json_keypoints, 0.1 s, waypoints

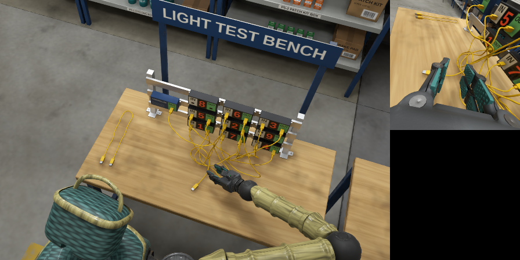R 637 -314 951, 56 62 -55, 76 -65 3, 36. Base. Camera -191 -264 2591, 54 4 -84, 11 -99 3
{"arm": {"points": [570.2, -389.2, 1017.3, 615.7, -296.2, 950.4, 658.1, -332.6, 951.9]}, "base": [0.0, 0.0, 0.000]}

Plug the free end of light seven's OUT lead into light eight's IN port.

{"arm": {"points": [573.4, -388.0, 1018.3, 614.8, -294.3, 949.8, 658.5, -329.2, 951.4]}}
